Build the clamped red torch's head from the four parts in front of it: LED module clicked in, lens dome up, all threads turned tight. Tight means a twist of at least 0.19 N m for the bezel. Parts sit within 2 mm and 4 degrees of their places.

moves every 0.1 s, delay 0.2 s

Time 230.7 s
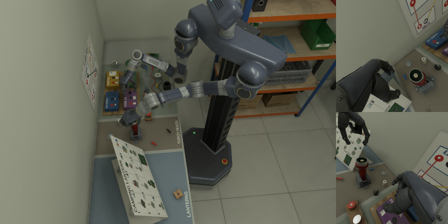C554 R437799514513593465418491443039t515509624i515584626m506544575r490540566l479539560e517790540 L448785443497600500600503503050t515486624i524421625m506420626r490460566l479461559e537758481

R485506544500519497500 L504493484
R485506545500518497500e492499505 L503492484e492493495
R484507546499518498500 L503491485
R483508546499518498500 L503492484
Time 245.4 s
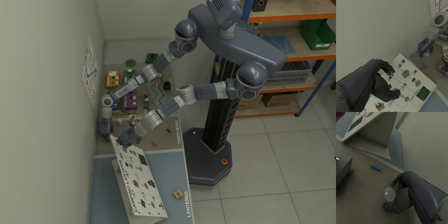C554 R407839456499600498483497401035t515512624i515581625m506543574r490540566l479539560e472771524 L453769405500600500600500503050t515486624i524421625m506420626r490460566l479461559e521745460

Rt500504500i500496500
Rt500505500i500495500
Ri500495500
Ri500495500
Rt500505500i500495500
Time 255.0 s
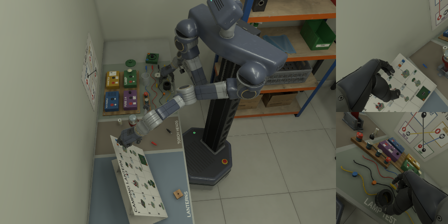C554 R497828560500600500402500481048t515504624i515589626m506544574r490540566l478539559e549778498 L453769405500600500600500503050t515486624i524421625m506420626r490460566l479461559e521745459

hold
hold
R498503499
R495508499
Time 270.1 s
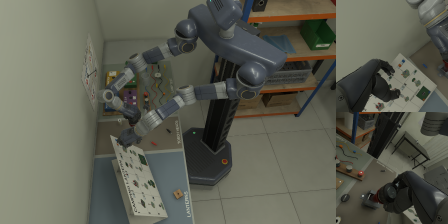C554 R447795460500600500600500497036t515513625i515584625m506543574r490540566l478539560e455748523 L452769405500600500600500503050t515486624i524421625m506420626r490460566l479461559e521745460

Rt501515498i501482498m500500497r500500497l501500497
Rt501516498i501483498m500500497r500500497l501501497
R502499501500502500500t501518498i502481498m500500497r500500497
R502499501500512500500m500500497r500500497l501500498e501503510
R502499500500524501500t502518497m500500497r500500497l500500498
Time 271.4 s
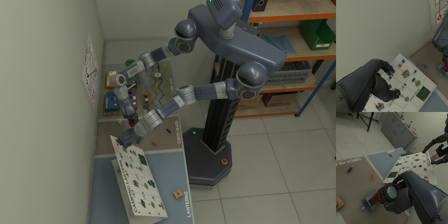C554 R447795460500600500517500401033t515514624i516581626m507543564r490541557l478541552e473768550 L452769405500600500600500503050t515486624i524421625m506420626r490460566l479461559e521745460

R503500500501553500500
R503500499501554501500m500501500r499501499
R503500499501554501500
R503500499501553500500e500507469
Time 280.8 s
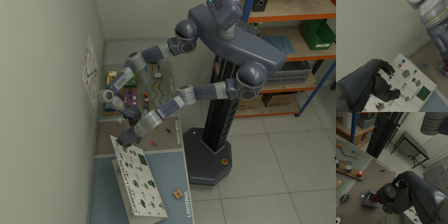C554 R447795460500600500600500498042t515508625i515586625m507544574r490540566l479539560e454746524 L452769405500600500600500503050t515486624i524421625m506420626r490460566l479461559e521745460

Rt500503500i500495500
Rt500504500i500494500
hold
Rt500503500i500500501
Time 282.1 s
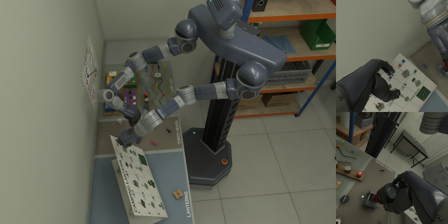C554 R447795460501600500598500479034t515513624i515581625m507544570r490540562l479540557e455749529 L452769405500600500600500503050t515486624i524421625m506420626r490460566l479461559e521745460

R501500501500553500500i502481497m500500497r500500497l500500498
R501500501500554500500
R502500500500554501500m500500497r500501497l500500498e529525533
R502500500500554501500
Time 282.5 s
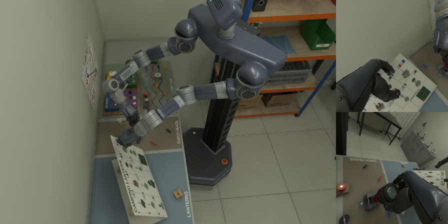C554 R447795460500600501563500422034t514514624i515581626m507544567r490540559l479540554e464760546 L452769405500600500600500503050t515486624i524421625m506420626r490460566l479461559e521745460

R502500501500553500500
R502500500500553500500m500501498r500501499l500501498
R502500500500554501500
R502500500500554501500
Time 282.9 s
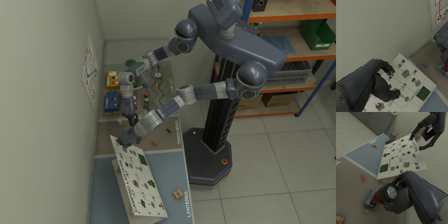C554 R447795460501600500477501403034t514513624i515581625m507544564r490541557l478541552e477771554 L452769405500600500600500503050t515486624i524421625m506420626r490460566l479461559e521745460

R503500500501553500500r499502499
R502500500501553500500e501510466
R502500499501554500500
R502500499501553501500
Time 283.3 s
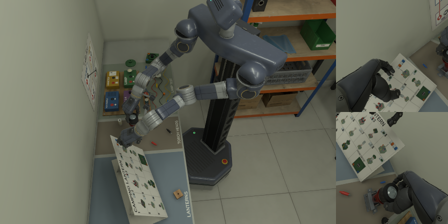C554 R447795460501600500419501442034t514513624i515581625m507545563r490543556l478541551e484779543 L452769405500600500600500503050t515486624i524421625m506420626r490460566l479461559e521745460

R503500499501543501500e487494461
R503499500501531500500
R502499500501517500500
R502499500502506500500
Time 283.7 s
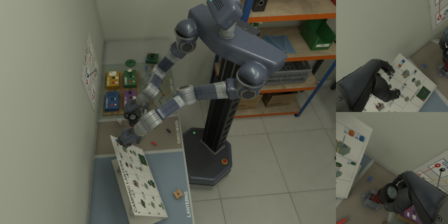C554 R447795460500600499400500509035t514513624i515581625m507545563r490543556l478541551e480778528 L452769405500600500600500503050t515486624i524421625m506420626r490460566l479461559e521745460

hold
hold
R502499499500498500500t502513498i501486498
R502499499500497500500t500505500i500495500
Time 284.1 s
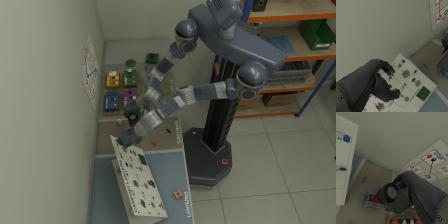C554 R447795460500600500402500519035t514513624i515581625m507545563r490543556l478541551e480777526 L452769405500600500600500503050t515486624i524421625m506420626r490460566l479461559e521745460

R502499500500496500500t500499500i500501500
R502499500500495500500t500498500i501502500
R502500500500486500500t500497500i501503500
R502500500500475500500t499496500i500503500
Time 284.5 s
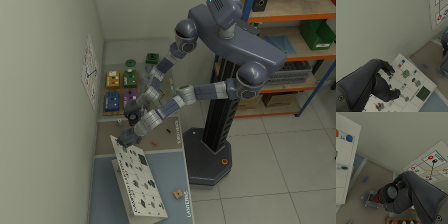C554 R448795460500600500401500513037t515511625i515583625m507545563r490543556l478541551e480777527 L452769405500600500600500503050t515486624i524421625m506420626r490460566l479461559e521745460

R501499501500463500500e507502533
R501499501500452500500t500497500i500501500m500499503r500499502l500499501
R501499501499448500500t501499500m500499507r501496503l501498505e506496539
R501499500499448500500m500498507r500499505l500499504
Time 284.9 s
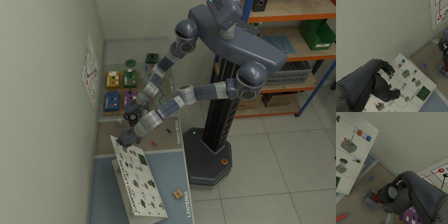C554 R448796460501600501408501460042t514508625i515586625m507545563r490543556l478541551e483779541 L452769405500600500600500503050t515486624i524421625m506420626r490460566l479461559e521745460

R501499500499447500500m500500506r500499503l500499503
R501500500500447500500m500500505r500501505l501499504
R500499501499448500500l501499504
R500499501499448499500
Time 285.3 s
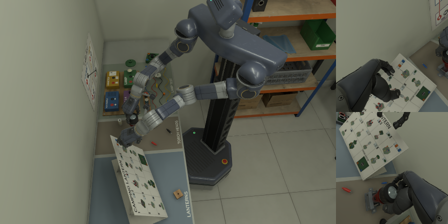C554 R448796460500600501466501406042t515507625i515586625m507543572r490541561l478539556e479772553 L452769405500600500600500503050t515486624i524421625m506420626r490460566l479461559e521745460

R500498500499447499500r500500502
R501498499500447499500l500500501
R501498499500447500500
R501499499499447500500m500500501r500499501e471472463
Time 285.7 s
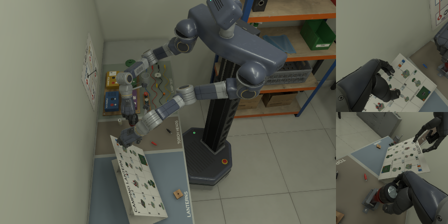C554 R447796461500600501534501406042t515507625i515586625m507543574r490541564l479539559e466761549 L452769405500600500600500503050t515486624i524421625m506420626r490460566l479461559e521745460

R501499499499447500500
R502499499500449500500
R502498499500458500500
R501499500500470500500
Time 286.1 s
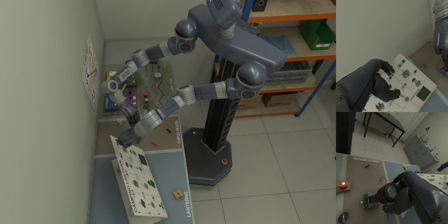C554 R447796460500600500592500460042t515507625i515586625m507543574r490540566l479539560e456750532 L452769405500600500600500503050t515486624i524421625m506420626r490460566l479461559e521745460

R501499501500484500500e495489484
hold
hold
hold
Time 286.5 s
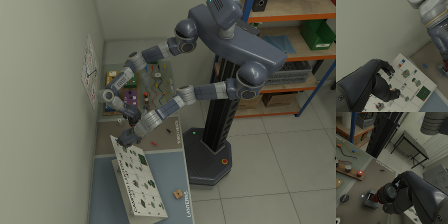C554 R447795460501600500600499497042t515507625i515586625m507543574r490540566l479539560e454745525 L452769405500600500600500503050t515486624i524421625m506420626r490460566l479461559e521745460

Rt500503500i500496500
R502500499t500504500i500495500
Ri500495500
Rt500504500i500501500
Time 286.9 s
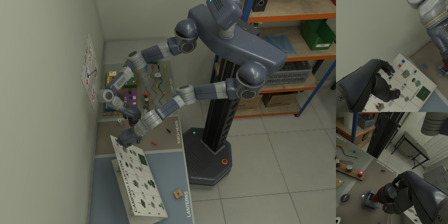C554 R447795460500600500600500497040t515509625i515584625m507543574r490540566l479539560e454745525 L452769405500600500600500503050t515486624i524421625m506420626r490460566l479461559e521745460

Ri500501500
Rt500503500
Ri500495500m500500499
Rt501509499i501488499m500500497r500500498l500501498
Rt501515498i501482498r500500497l501500497
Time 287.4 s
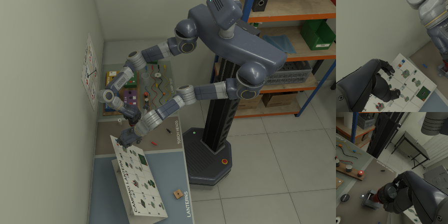C554 R447796460500600500600500497035t515512625i515583625m507543574r490540566l479539559e454745525 L452769405500600500600500503050t515486624i524421625m506420626r490460566l479461559e521745460

Rt501516498i501483498m500500497l501501497
R501499500500502500500t501518498i502481498m500500497r500500497l501501497
R501499500500512500500m500500497r500500497
R502499501500524501500m500500497l500500498
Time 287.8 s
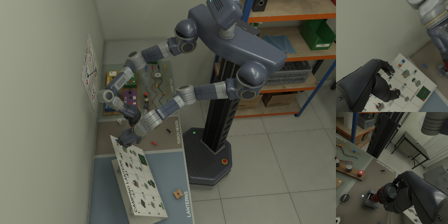C554 R447796460501600500600499496033t515514624i515581625m507543570r490540562l479540556e454745525 L452769405500600500600500503050t515486624i524421625m506420626r490460566l479461559e521745460

R502499501500538501500i501481497m500500497r500500497l500500498
R501499501500548500500e515522540
R501500501500552500500t503518497m500500497r500501497l500501498
R502500501500554500500e525524539
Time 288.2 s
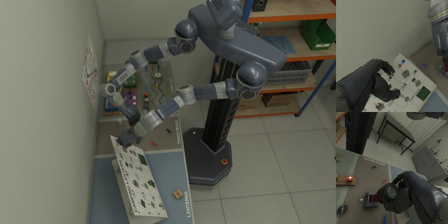C554 R447796460500600500578500437033t514514625i516581625m507543567r490540559l479540553e458753539 L452769405500600500600500503050t515486624i524421625m506420626r490460566l479461559e521745460

R502499501500554500500
R502499500500553500500m500501498r499501499l500501499
R502500500500553500500
R503500500500554501500
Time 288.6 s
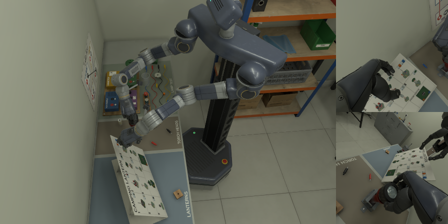C554 R447796460501600500507500400034t515514624i515581625m507544564r490541557l478541552e470764553 L452769405500600500600500503050t515486624i524421625m506420626r490460566l479461559e521745460

R503499500501554501500m500501499r500501499l500500499
R503499499501553500500
R503499499501553500500
R503499499501554501500e503512465
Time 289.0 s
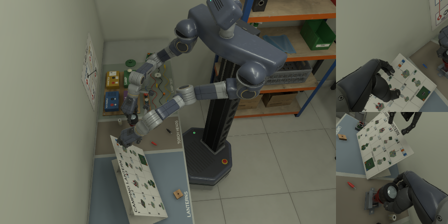C554 R447796461501600500432501427034t515514624i515581625m507545563r490542556l478542551e481774551 L452769405500600500600500503050t515486624i524421625m506420626r490460566l479461559e521745460

R502499499501554501500
R502499499501552501500e488499455
R503499499501543500500
R502499499501532500500
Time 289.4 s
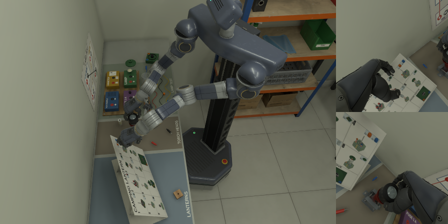C554 R447796460500600499400500497034t514513624i515581625m507545563r490542556l478542551e481778535 L452769405500600500600500503050t515486624i524421625m506420626r490460566l479461559e521745460

R502499499501517500500
hold
hold
R502499500501499500500t503514499i501486499r500501500
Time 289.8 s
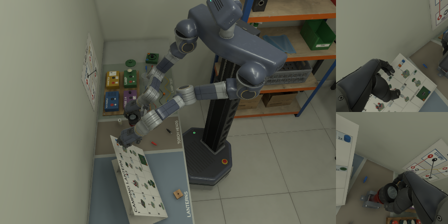C554 R447796460500600499402500519034t514513624i515581625m507545563r490542556l478542551e480777527 L452769405500600500600500503050t515486624i524421625m506420626r490460566l479461559e521745460

R502499499501497500500t501505500i500495500r500501500
R502499499501496500500t500499500i500501500r500499500
R502499500500495500500t499498500i500502500r500499500
R502499500500486500500t500497500i501503500
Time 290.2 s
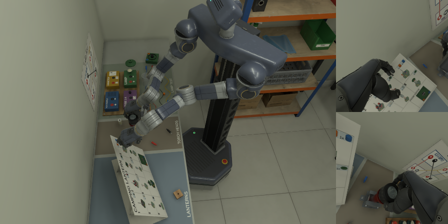C554 R447796460500600500401500515036t514512625i514582625m507545563r490543556l478542551e479777527 L452769405500600500600500503050t515486624i524421625m506420626r490460566l479461559e521745460

R502499500500475500500t500496500i501504500e502501522
R502500501500462500500
R501500501500452500500t500497500i500501500m500499502r500500501l500499501e508499540
R501499501500448500500t500499500m500499505r500499502
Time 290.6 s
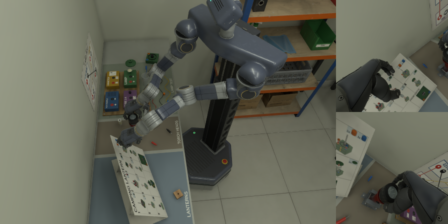C554 R448796460500600500402500478042t514508624i515586625m507545563r490542556l478542551e481778537 L452769405500600500600500503050t515486624i524421625m506420626r490460566l479461559e521745460

R501499501500448500500t501500500m500499506r500499506l500499504
R501499500499448500500m500500506r500499504e487481530
R501499500499447499500m500500506l501499506
R500499500499447499500m500500505r500500502
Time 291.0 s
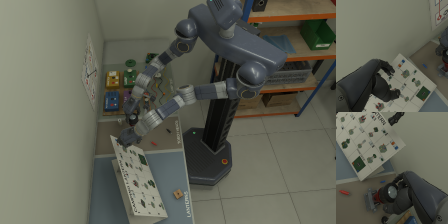C554 R448796460500600501447501415042t515508624i515586625m507544569r490541561l478540554e480773552 L452769405500600500600500503050t515486624i524421625m506420626r490460566l479461559e521745460

R500499500499447500500l501499504
R500498500499447500500r500500502
R500498499500448499500r500500502
R501498499500448499500r500500502
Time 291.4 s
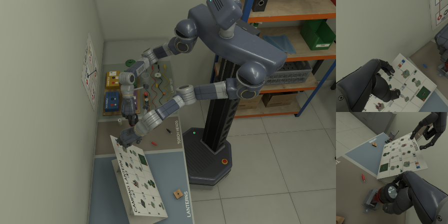C554 R447796461500600501535501406042t515508624i515586625m507544574r490541563l479539559e468762553 L452769405500600500600500503050t515486624i524421625m506420626r490460566l479461559e521745460

R501499499499447500500r500500502
R501499499499447500500e476473456
R502499499500449500500m500500501r500500501
R502498499500458500500
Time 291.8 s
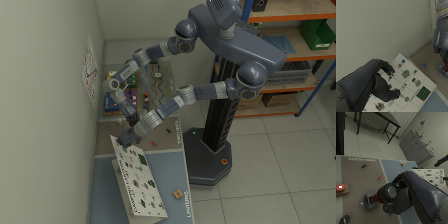C554 R447796460500600500587500451042t515508624i515586625m507544574r490541565l479539559e457751537 L452769405500600500600500503050t515486624i524421625m506420626r490460566l479461559e521745460

R502499500500469500500
R501499501500484500500
R501499501500495501500
hold
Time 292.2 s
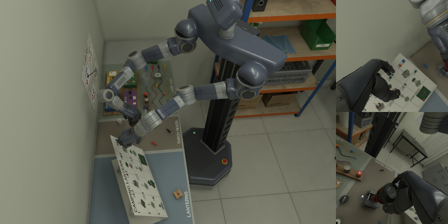C554 R447796460501600500600499497042t515508624i515586625m507544574r490541566l479539559e454745525 L452769405500600500600500503050t515486624i524421625m506420626r490460566l479461559e521745460

hold
Rt500503500i500496500
Rt500504500i500495500
Rt500504500i500495500
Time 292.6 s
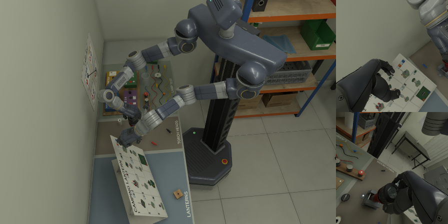C554 R447796460500600500600500498041t515508624i515585625m507544574r490541566l479539559e454745525 L452769405500600500600500503050t515486624i524421625m506420626r490460566l479461559e521745460

Rt500504500i500501500
Ri500501500
Rt500501500i500497500
Rt501507499i501490499m500500498r500500499l500500499
Rt501514498i501483498m500500497r500500497l500500497
R502499500501502500500t501516498i501482498m500500497l501500497
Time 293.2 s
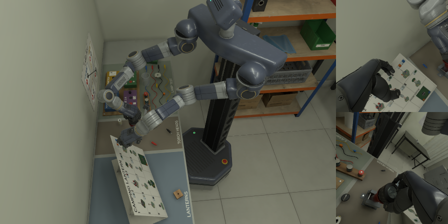C554 R447796460500600500600500497035t515513624i515582625m507544573r490541565l479539559e454745525 L452769405500600500600500503050t515486624i524421625m506420626r490460566l479461559e521745460

R502499500500511500500t501518498i501481498m500500497r500500497e500502507
R501499500500523500500m500500497r500500497l501501498
R501499500500535500500m500500497l500500498
R502500500500545500500m500500497r500500497l500500498e513520539
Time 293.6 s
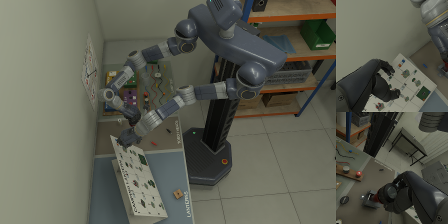C554 R447796460500600500598500480034t515514624i515581625m507544570r490540562l479539556e454747529 L452769405500600500600500503050t515486624i524421625m506420626r490460566l479461559e521745460

R502500501500549500500m500500497l500500498
R502500501500549500500m500500497r500501497l500501498
R501500500500549500500e525521534
R502500500500550500500m500500497l500501498
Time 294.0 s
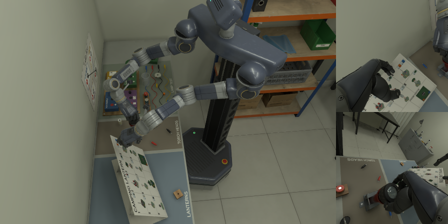C554 R447796461500600501553500415034t514514624i515581625m507544566r491541558l479540553e462757546 L452769405500600500600500503050t515486624i524421625m506420626r490460566l479461559e521745460

R502500500500550500500r499501498
R502500500500549500500
R502500500500549500500
R502500500500550500500
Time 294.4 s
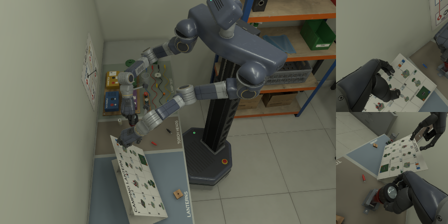C554 R447796461501600500480500402034t514514624i515581625m507544563r490542556l478541551e473766556 L452769405500600500600500503050t515486624i524421625m506420626r490460566l479461559e521745460

R502500500501550500500
R502500499501550500500e507517472
R502500499501550500500
R502500500501548501500
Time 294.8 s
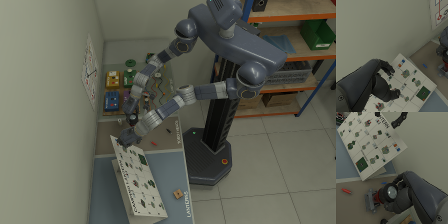C554 R448796460501600499424500435034t513513624i515581625m507544563r490542556l478541551e481775549 L452769405500600500600500503050t515486624i524421625m506420626r490460566l479461559e521745460

R501500500501540501500t506518498m500501499r500501500l500501500e493501465
R501500501501530500500
R502499501501517500500t511518498
R502499501
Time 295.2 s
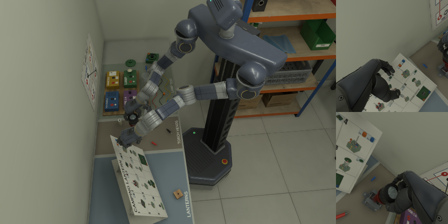C554 R448796460500600499401500489034t509514624i517581626m507545563r490542556l478542551e480777535 L452769405500600500600500503050t515486624i524421625m506420626r490460566l479461559e521745460

hold
Rt513518497i499482497
Rt510514499i499487499
Rt503504500i499495500
Rt499499500i500501500
Rt499498500i500502500
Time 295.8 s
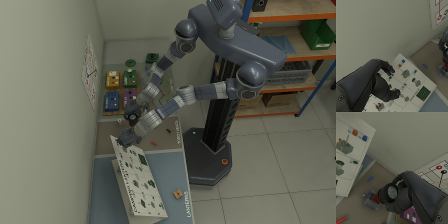C554 R448796460500600500400500493036t509513624i517583626m507545562r490543556l478542551e479777534 L452769405500600500600500503050t515486624i524421625m506420626r490460566l479461559e521745460

Rt500497500i500503500
Rt500496500i500503500
Rt503491500i499508500m500499505r500499502l501498502
Rt504492500i498505499m500498507r500498506l500499503
Rt505495500m500498508r500498506l501498506
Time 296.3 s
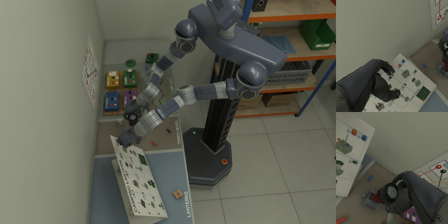C554 R448796460500600500400500494042t509508624i517587626m507545563r490542557l478541552e479777534 L452769405500600500600500503050t515486624i524421625m506420626r490460566l479461559e521745460

Rm500500506r500500502
Rt502500500m500500505r500500502l500500503
Rr500500502l500500502
R501497500t501500500l500500502
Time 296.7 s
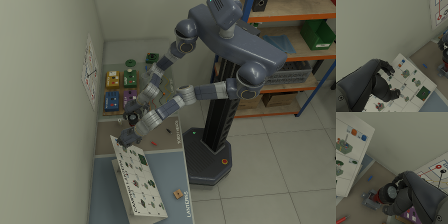C554 R448796460500600500400500494048t514504624i515590625m507543573r490541562l478540557e479777534 L452769405500600500600500503050t515486624i524421625m506420626r490460566l479461559e521745460

R501493500500498500500r500500502
R502488500500495500500r500500502
R502481500500491500500
R503475501500489500500
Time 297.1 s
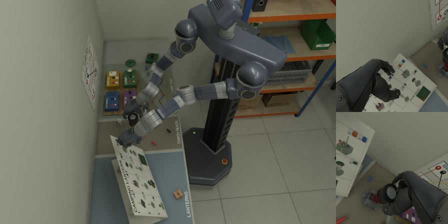C554 R448792460500600500401500489048t515504624i515590625m507543574r490541565l478539559e478776534 L452769405500600500600500503050t515486624i524421625m506420626r490460566l479461559e521745460

R506473502501488500500e486489502
R509472502500486500500e486489503
R511473503500486500500e490491503
R512476504500488500500e492492502
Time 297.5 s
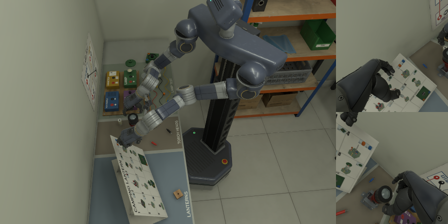C554 R450782461500600500404500472048t515504624i515590625m507543574r490541565l478539559e473772535 L452769405500600500600500503050t515486624i524421625m506420626r490460566l479461559e521745460

R511482503500491500500
R508488502500494500500
hold
R502498500500499500500
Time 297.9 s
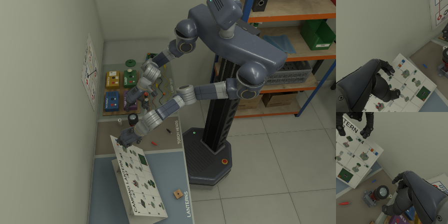C554 R454773462500600500409500458048t515504624i515590625m507543574r490541565l478539559e471769536 L452769405500600500600500503050t515486624i524421625m506420626r490460566l479461559e521745460

hold
hold
hold
hold
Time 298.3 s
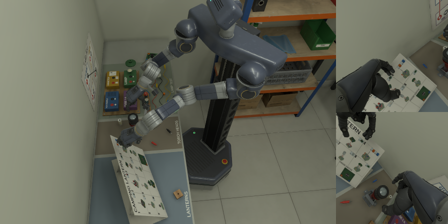C554 R454773462500600500410500457048t515504624i515590625m507543574r490541565l478539559e470769536 L452769405500600500600500503050t515486624i524421625m506420626r490460566l479461559e521745460

hold
hold
hold
hold
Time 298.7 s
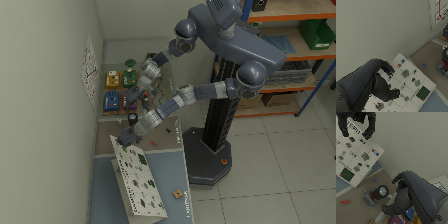C554 R454773462500600500410500457048t515504624i515590625m507543574r490541565l478539559e470769536 L452769405500600500600500503050t515486624i524421625m506420626r490460566l479461559e521745460

done
